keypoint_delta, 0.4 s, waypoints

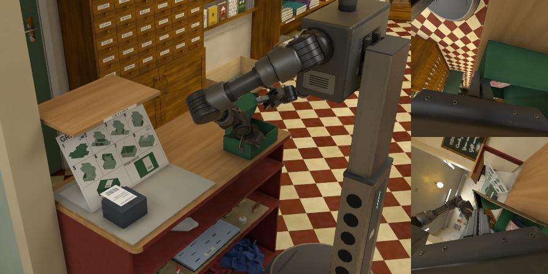R 224 1036 2136, -76 -15 -63, -47 81 36, 2. L 215 1154 1959, 39 76 51, -79 -1 62, 3. Base. Camera 1213, 0 50 87, 100 0 0

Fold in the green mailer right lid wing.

R512464491485527512501526499 L500499501504502495497502500
